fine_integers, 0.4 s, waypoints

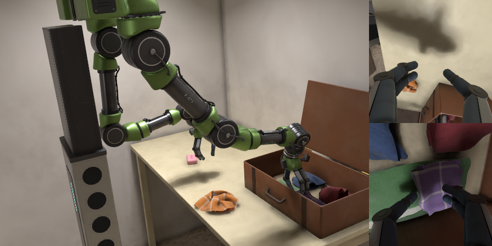R 641 -236 62, 0 -31 -95, -1 -95 31, 50, tips 0 -35 145, 12 31 147, -12 32 147. L 458 174 123, 1 -26 -97, 98 20 -4, 50, tips 0 34 146, 12 -33 147, -12 -33 147. Base. Camera -268 -1254 815, 38 87 -31, 90 -43 -9
64100,-23628,6243,28291,-137,67,4958,0,-3507,14534,1152,3142,14688,-1151,3180,14699,45809,17395,12279,18647,22889,-2912,5016,0,3427,14574,1151,-3298,14694,-1152,-3300,14690,0,0,0

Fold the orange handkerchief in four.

64118,-21178,6507,28295,-139,54,5583,0,-3785,14512,1151,3569,14678,-1151,3608,14690,45812,17381,12282,18649,22893,-2909,5075,0,3468,14567,1152,-3320,14701,-1151,-3375,14657,-1,-18,-2
